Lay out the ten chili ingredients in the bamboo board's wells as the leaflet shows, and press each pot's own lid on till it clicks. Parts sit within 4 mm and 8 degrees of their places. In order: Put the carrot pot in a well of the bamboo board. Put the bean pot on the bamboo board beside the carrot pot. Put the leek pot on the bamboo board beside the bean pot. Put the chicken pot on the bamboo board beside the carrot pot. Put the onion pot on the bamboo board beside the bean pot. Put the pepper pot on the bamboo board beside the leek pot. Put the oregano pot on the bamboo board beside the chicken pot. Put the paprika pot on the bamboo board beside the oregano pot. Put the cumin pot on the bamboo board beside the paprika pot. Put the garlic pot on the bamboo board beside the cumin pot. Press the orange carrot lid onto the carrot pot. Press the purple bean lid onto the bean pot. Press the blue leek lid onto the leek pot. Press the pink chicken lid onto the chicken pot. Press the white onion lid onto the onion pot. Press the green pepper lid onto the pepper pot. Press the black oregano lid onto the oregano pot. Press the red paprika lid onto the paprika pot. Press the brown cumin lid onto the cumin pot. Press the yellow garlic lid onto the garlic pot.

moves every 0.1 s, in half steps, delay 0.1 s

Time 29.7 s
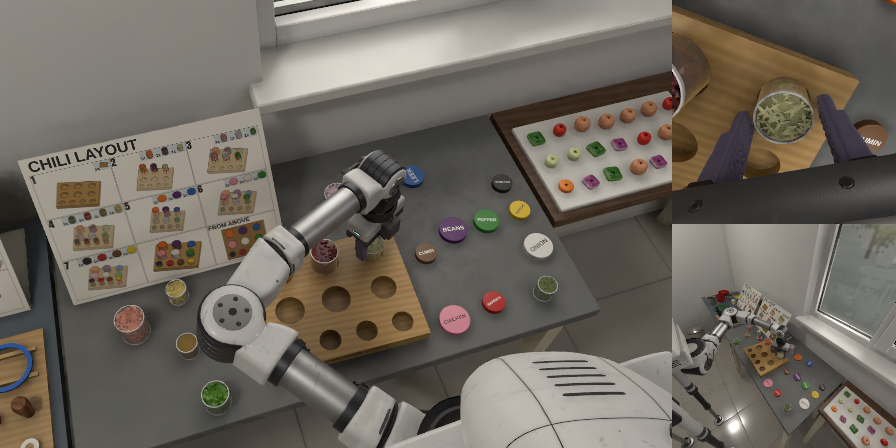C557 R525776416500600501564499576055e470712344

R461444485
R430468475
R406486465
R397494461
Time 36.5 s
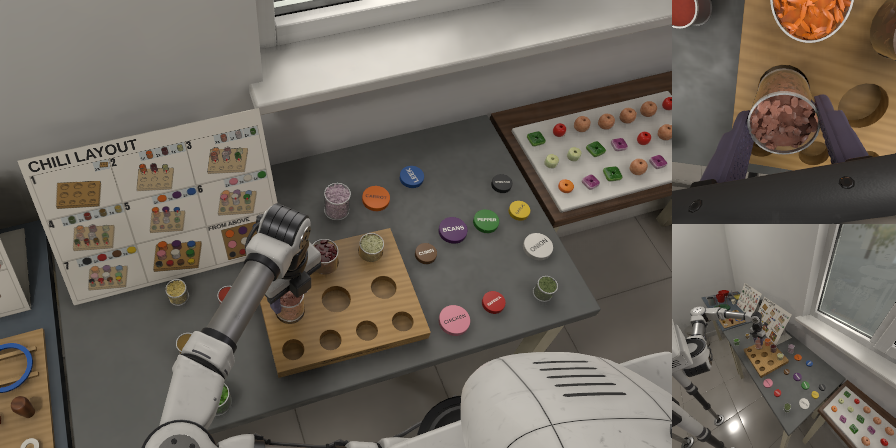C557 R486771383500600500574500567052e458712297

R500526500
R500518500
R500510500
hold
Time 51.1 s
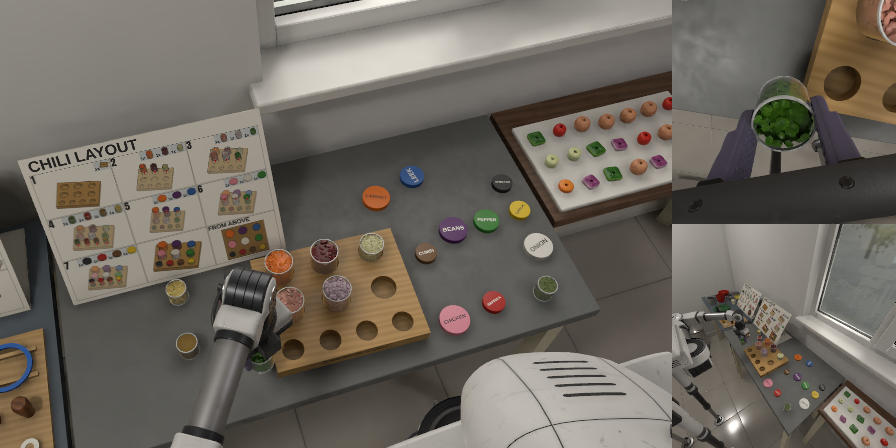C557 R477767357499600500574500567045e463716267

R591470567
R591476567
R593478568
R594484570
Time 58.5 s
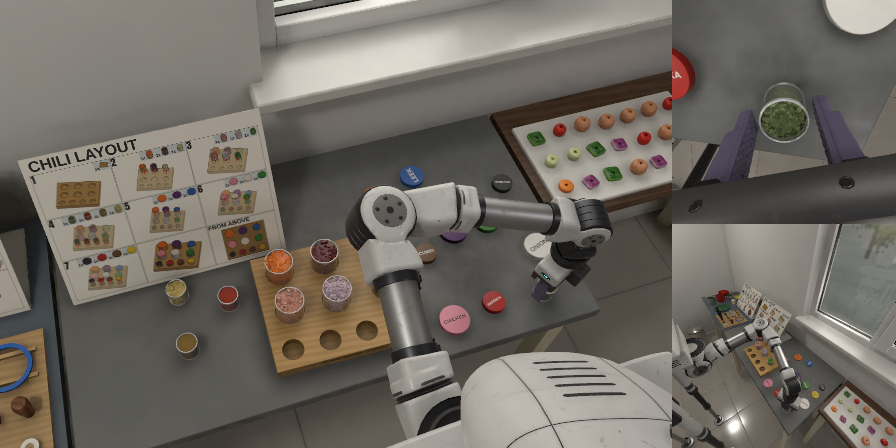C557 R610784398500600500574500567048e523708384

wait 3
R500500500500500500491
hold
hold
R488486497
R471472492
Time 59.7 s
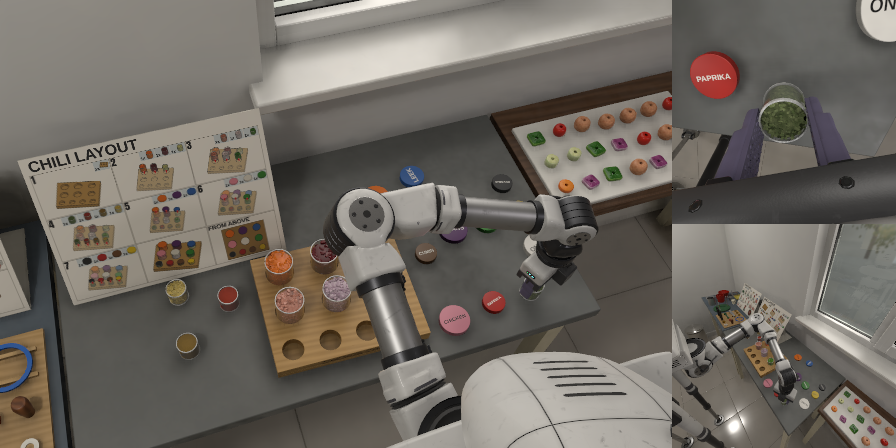C557 R599778395500600501574499567036e511703379

R390482468
R388484468
R388486468
R388488468
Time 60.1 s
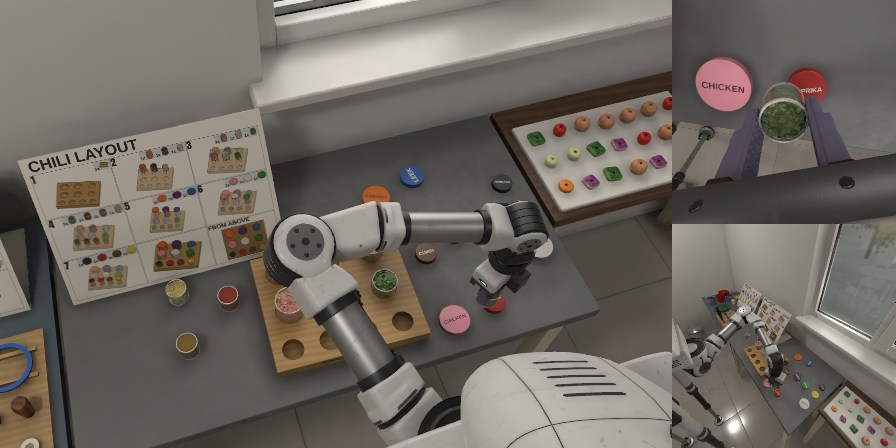C557 R576774389500600501574499567036e490700364

R388490468
R388490468
R388492468e432502380
R388492468
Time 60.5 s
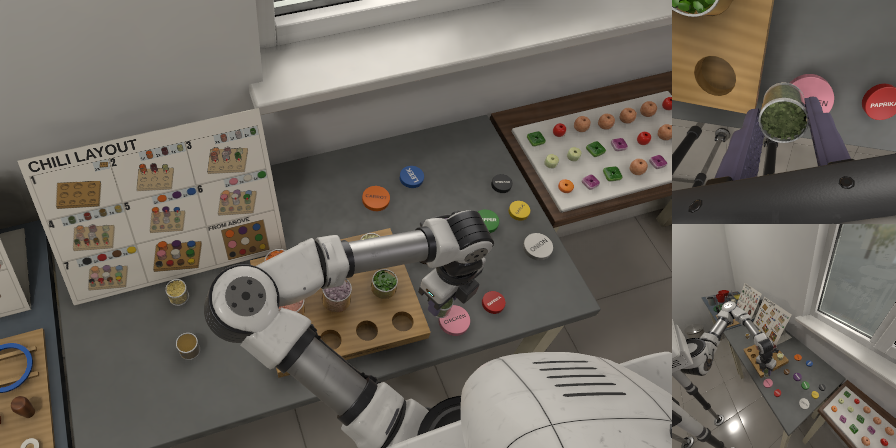C557 R553772382500600501574499567036e472701343

R388494468
R390496468
R390496468
R388496468
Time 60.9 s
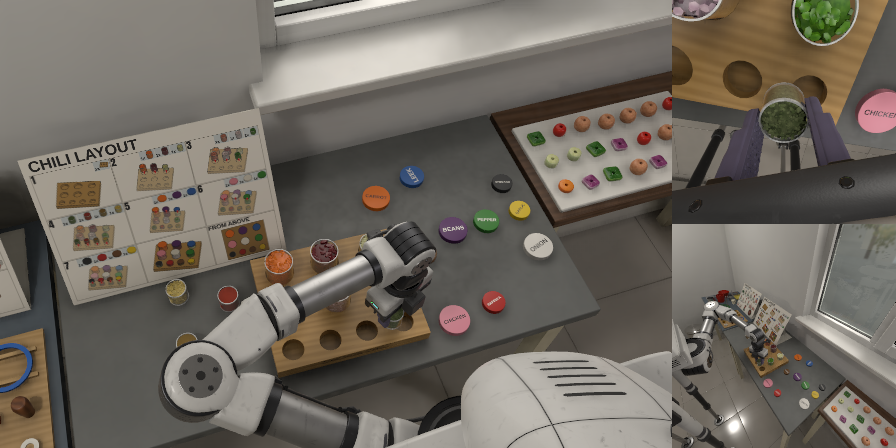C557 R530770375500600501574499567036e462703316

R387498469
R387502469
R390506468
R395508471
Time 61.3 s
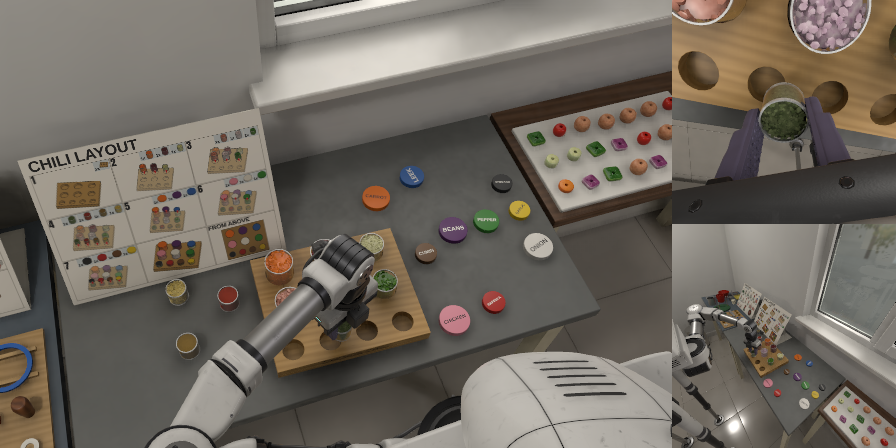C557 R507770369500600501574500567036e459708292

R419510476
R445512486
R475510494500500500500
hold
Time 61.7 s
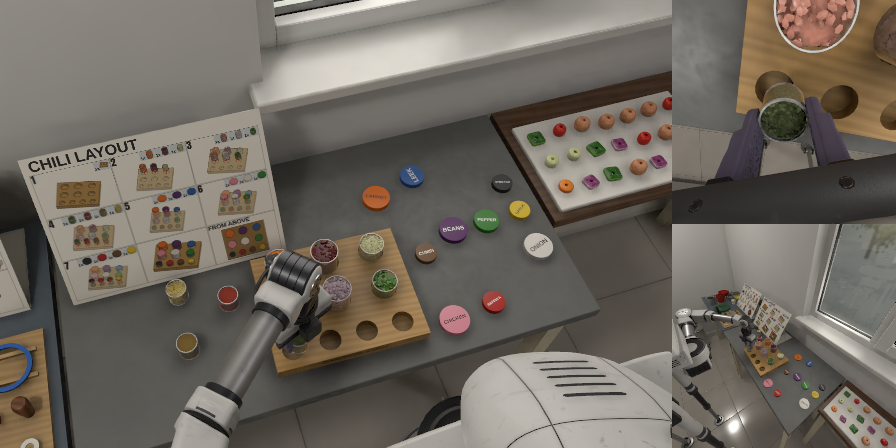C557 R490772364500600501574500567036e461712278

hold
hold
R500500500
R500502500
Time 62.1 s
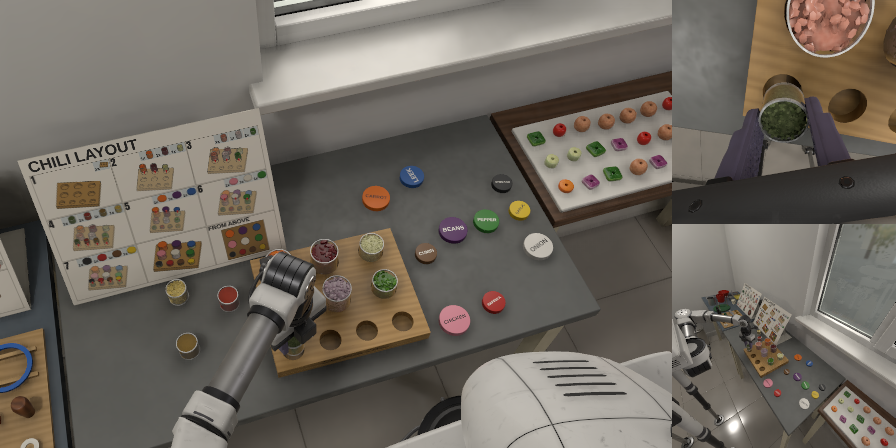C557 R489773364500600501574500567036e461712277

R500512500
R500524500
R499530502
R500532500
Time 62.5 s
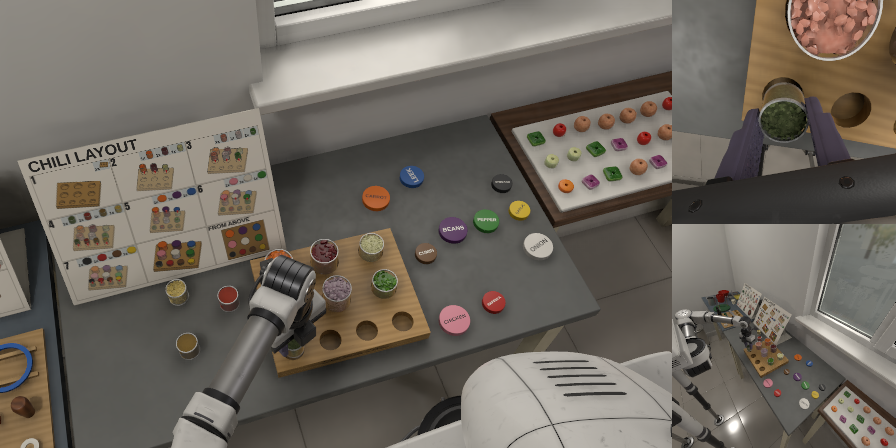C557 R488776363500600500574500567036e460713277

R500526500
R500520500
R500510500
hold
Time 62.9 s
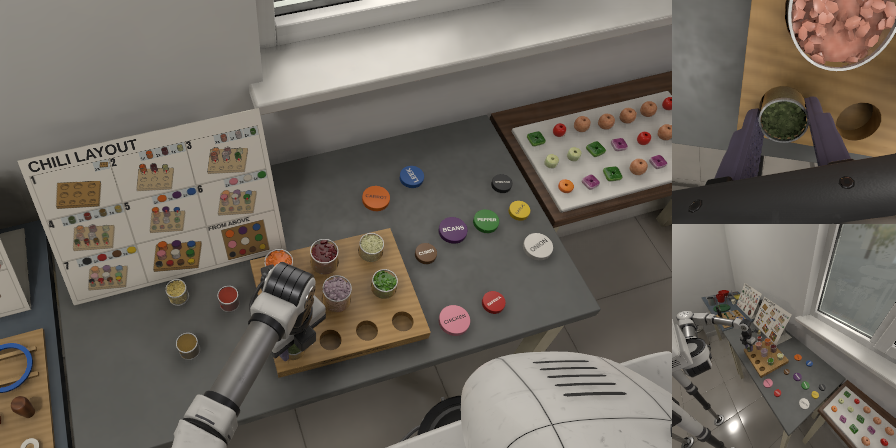C557 R488781364500600500574500567036e460716278

hold
hold
R500500500500500500514
R500500500500500500510
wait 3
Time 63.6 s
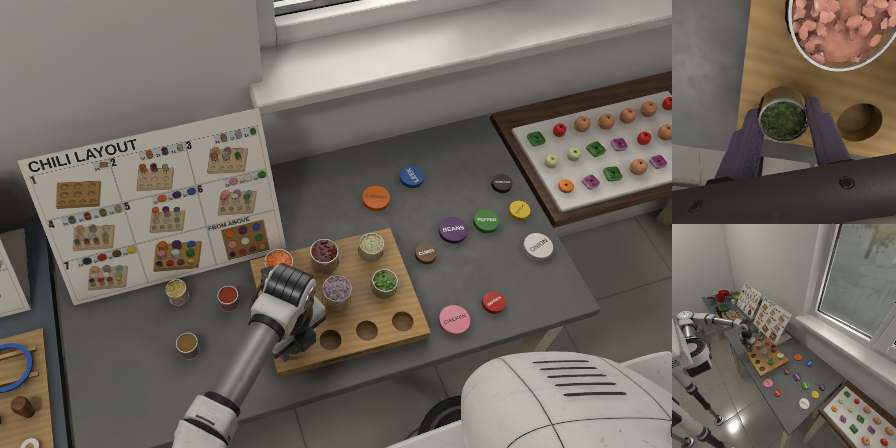C557 R488781364500600501574500567040e460716278

hold
hold
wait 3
R500480500
R497458501
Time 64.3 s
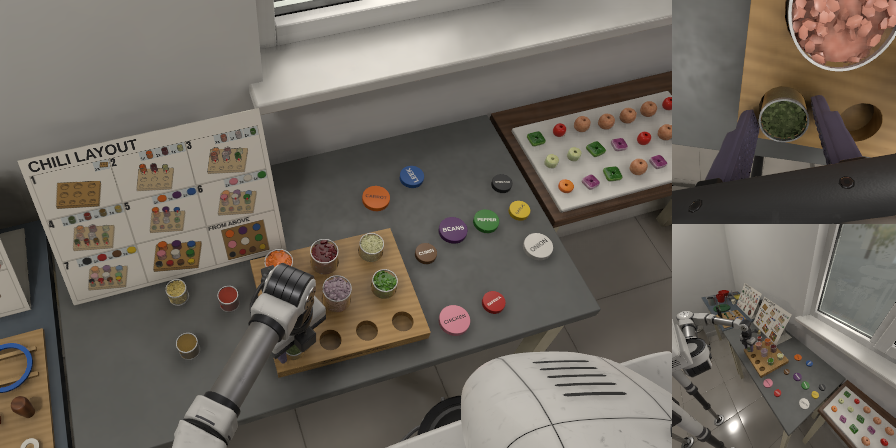C557 R488781364500600501574500567046e460716278

R487430510
R474420521500500500503
R446438545
R423472563
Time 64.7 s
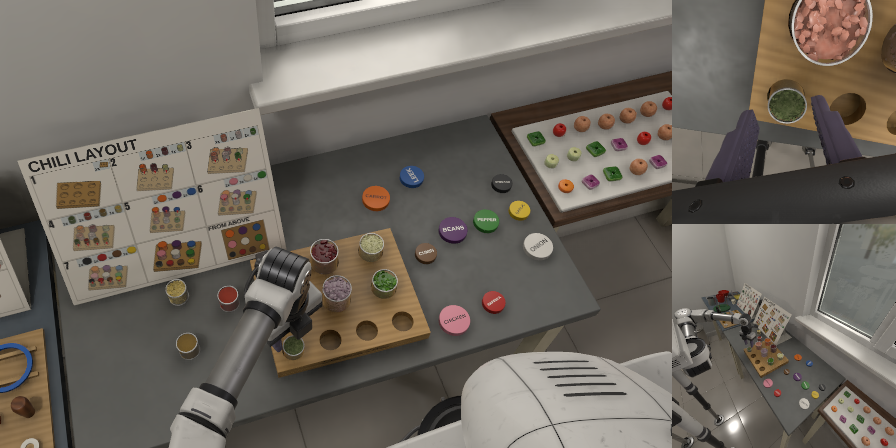C557 R486769365500600501574500567046e461711278

R410506573
R410526573
R414542570
R421552564
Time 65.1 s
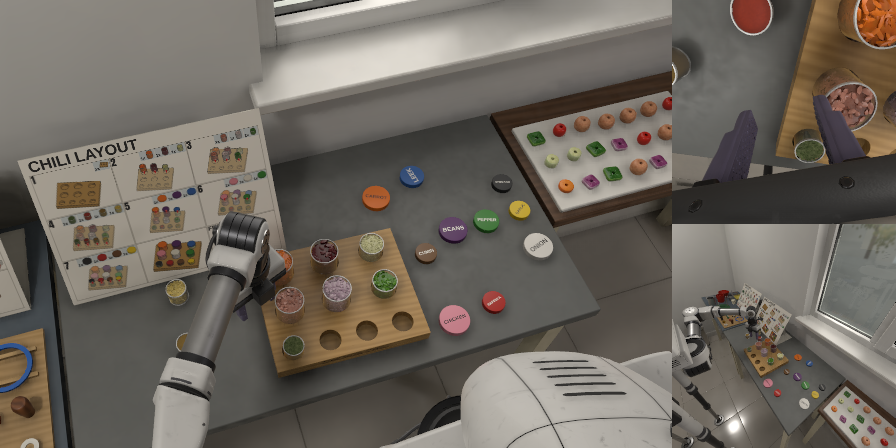C557 R469767379501600500574499567049e459711289

R440552549
R464542528
R484524513
hold
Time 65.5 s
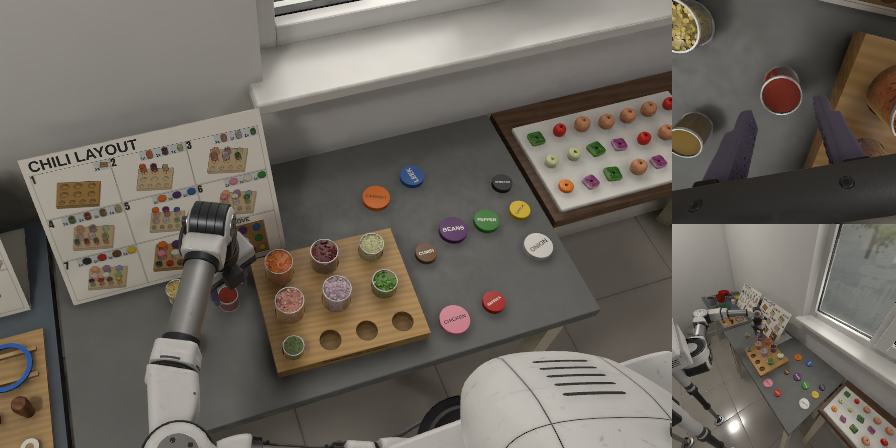C557 R457777389501600500574499567049e457717298

hold
R500502500
hold
hold
hold
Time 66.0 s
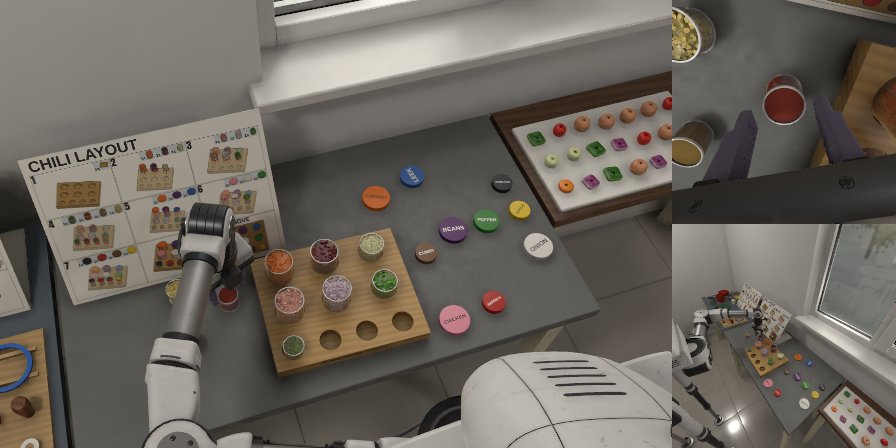C557 R456778390500600501574500567049e457718299

R502502501
hold
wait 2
R501510498
R499520497
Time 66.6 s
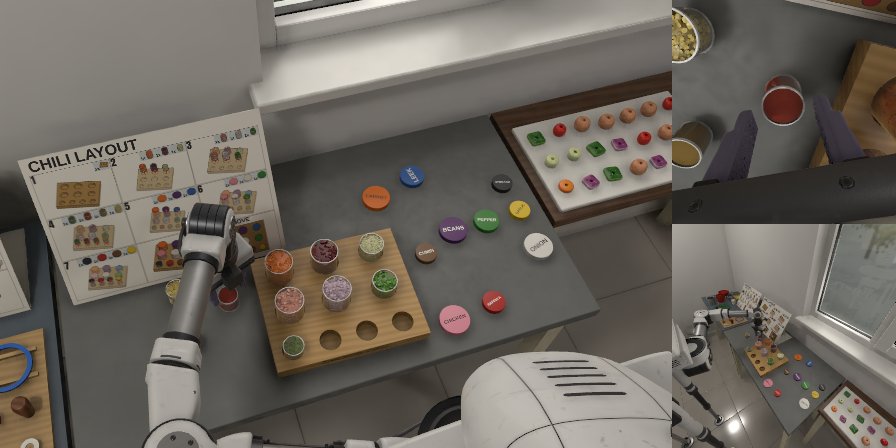C557 R457778390500600501574500567049e457718299

R498526499
R500526500
R500520500
R500512500
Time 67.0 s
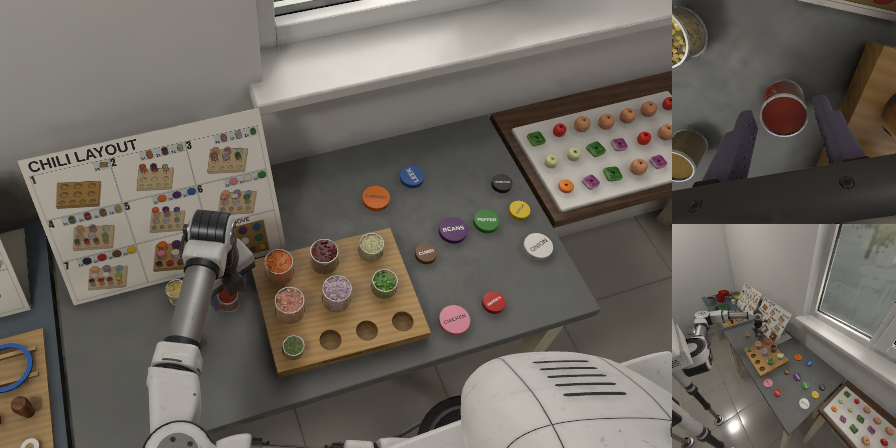C557 R457783389500600501574500567049e457720299

hold
hold
R500500500500500500480
hold
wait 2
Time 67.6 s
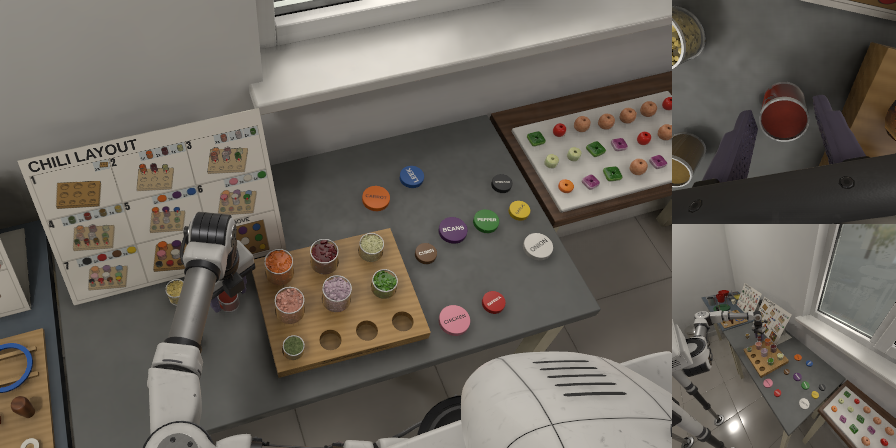C557 R456784389500600501574500567049e457721299

hold
hold
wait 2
R503484499500500500490
R505466498
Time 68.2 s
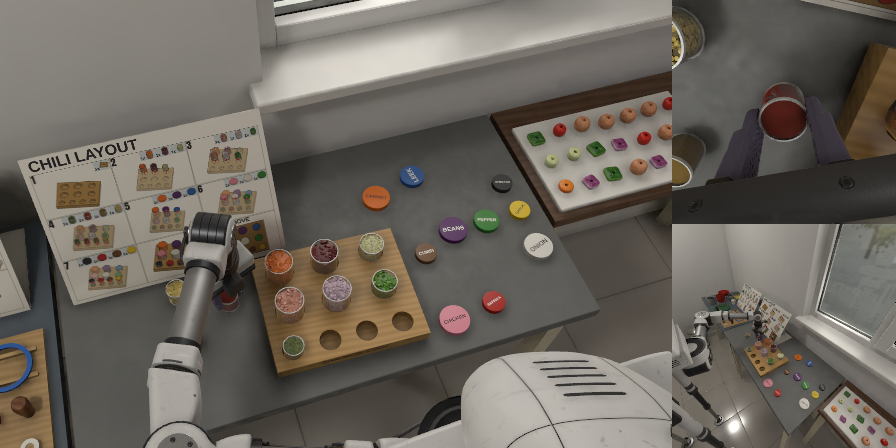C557 R456784389500600501574500567036e457721299

R516438494
R531422487
R551418476
R569430471
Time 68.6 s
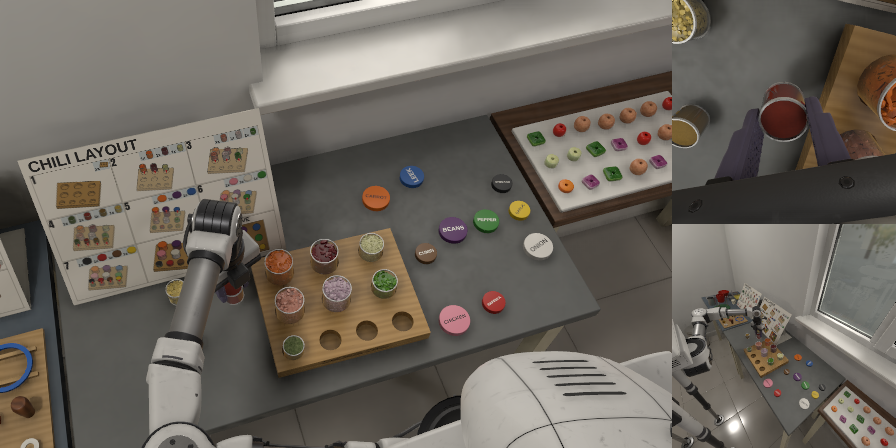C557 R461771388500600501574500567036e457715297

R582446465
R588460461
R593474459
R596488458
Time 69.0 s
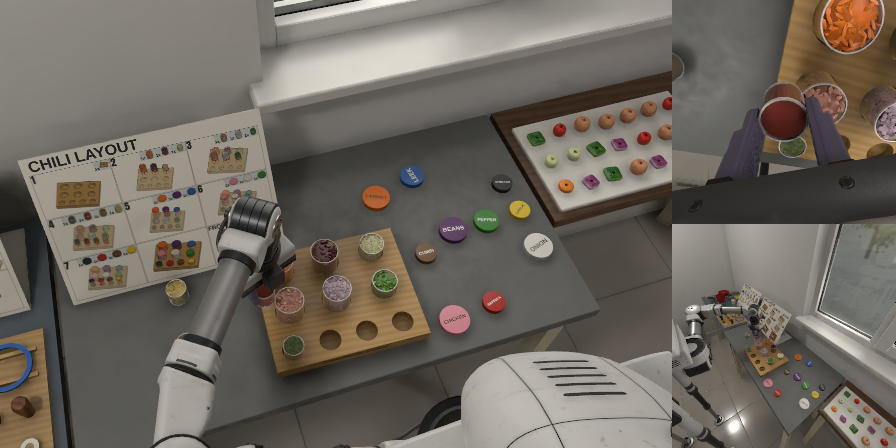C557 R478760380499600501574500567036e459708292

R599504457
R596520458
R585540462
R572556470
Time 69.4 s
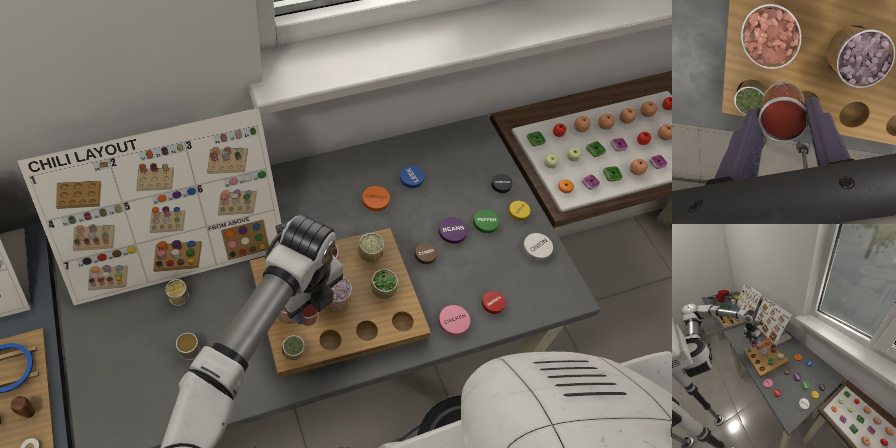C557 R497762372499600501574500567036e460705289

R546554483
R521542492
R505524498
hold
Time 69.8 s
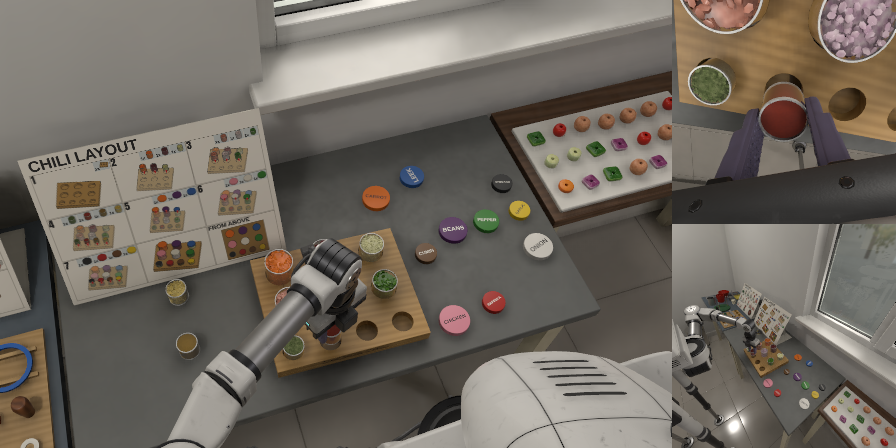C557 R505772368500600501574500567036e459708290

hold
R500500500
R500502500
R500512500
R500524500
R500530500
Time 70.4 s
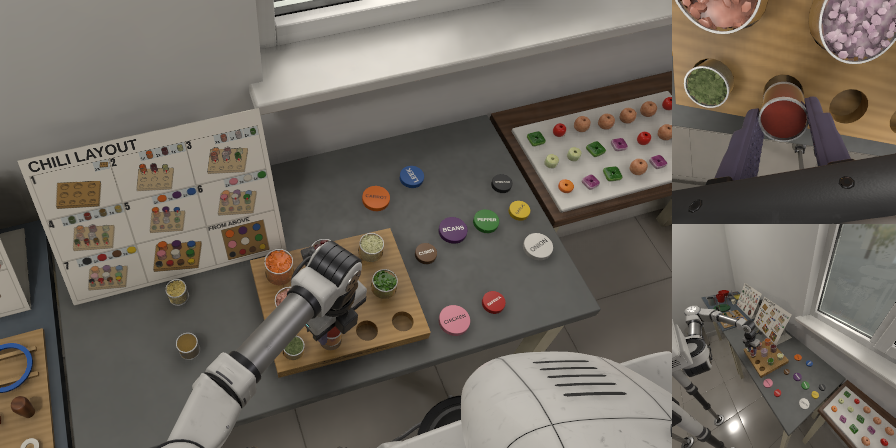C557 R505773368500600501574500567036e459709291

R500532500
R500526500
R500520500
hold
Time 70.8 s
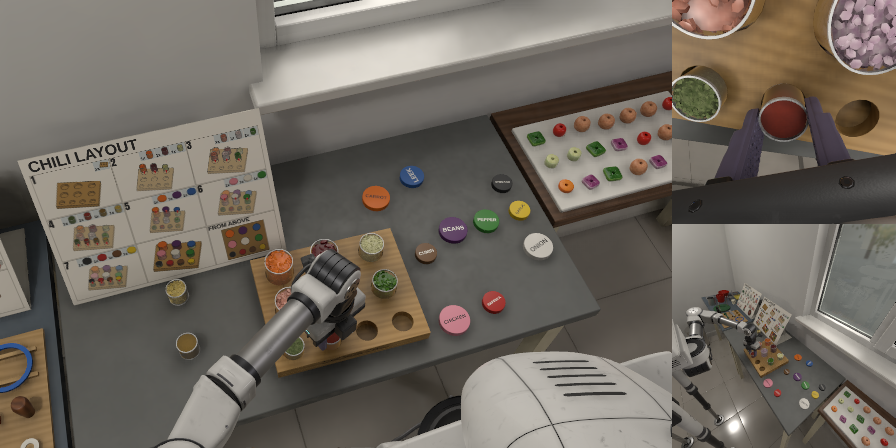C557 R505780369500600501574500567036e458712291

hold
R500500500
hold
R500500500500500500514
R500500500500500500510
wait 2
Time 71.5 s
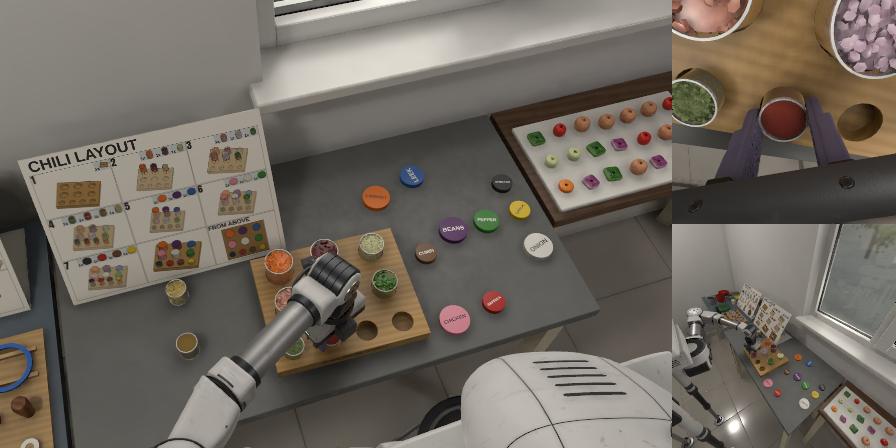C557 R505781369500600501574499567036e458713291

hold
hold
hold
hold
R500482500
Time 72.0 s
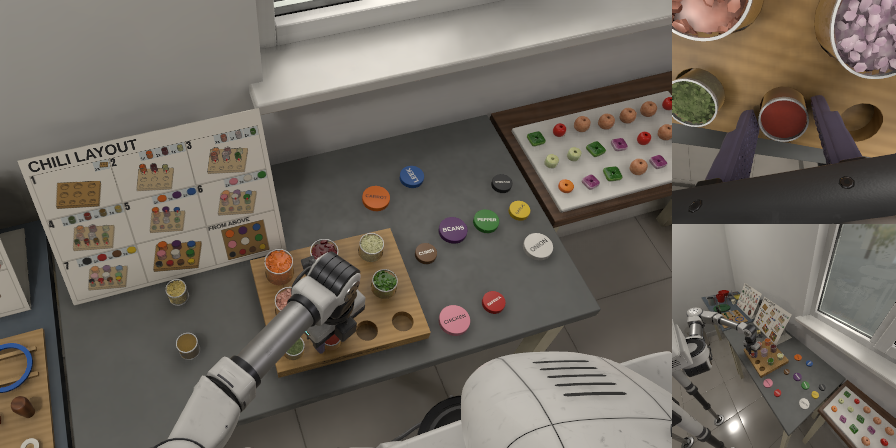C557 R505781369500600501574499567046e458713291

R498460499
R483442499
R464438498500500500503
R430450496
